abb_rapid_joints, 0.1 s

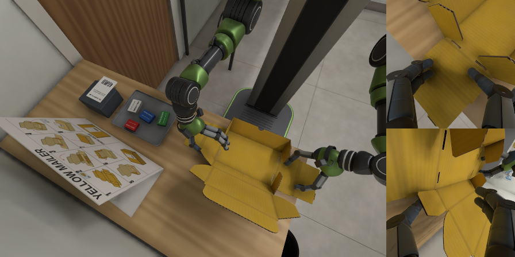R joints 5 12 80 14 -75 -107, 584 -127 68, 10 78 -62, -37 61 70, 93, tips 0 -56 145, 12 54 147, -12 54 147. L joints 12 3 82 47 -102 18, 521 159 22, 47 -42 -78, -74 -67 -8, 65, tips 0 42 145, 12 -40 146, -12 -40 146. Torso joints 718. Base. Camera 772 -70 670, -34 -24 -91, -49 87 -5
T_ROB_R: MoveAbsJ [4.5,11.8,80.3,13.7,-74.8,-107.3], vmax, fine, tool0;
T_ROB_R: g_MoveTo 92.6;
T_ROB_R: Set_thumb [0.0,-55.8,145.5];
T_ROB_R: Set_index [11.5,53.8,146.8];
T_ROB_R: Set_middle [-11.5,54.1,147.0];
T_ROB_L: MoveAbsJ [11.5,3.2,82.0,46.8,-101.9,17.9], vmax, fine, tool0;
T_ROB_L: g_MoveTo 65.2;
T_ROB_L: Set_thumb [0.0,41.9,144.9];
T_ROB_L: Set_index [11.5,-40.3,146.3];
T_ROB_L: Set_middle [-11.5,-40.4,146.2];
Set_torso [718.0];
Set_base [0.0,0.0,0.0];

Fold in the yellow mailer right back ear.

T_ROB_R: MoveAbsJ [1.6,8.0,87.4,15.4,-78.0,-106.1], vmax, fine, tool0;
T_ROB_R: Set_thumb [0.0,-55.7,145.9];
T_ROB_R: Set_index [11.5,53.5,146.6];
T_ROB_R: Set_middle [-11.5,54.0,147.0];
T_ROB_L: MoveAbsJ [10.9,3.1,80.5,45.5,-99.9,17.2], vmax, fine, tool0;
T_ROB_L: g_MoveTo 71.3;
T_ROB_L: Set_thumb [0.0,46.0,146.9];
T_ROB_L: Set_index [11.5,-40.7,146.3];
T_ROB_L: Set_middle [-11.5,-45.3,147.2];
Set_torso [716.9];
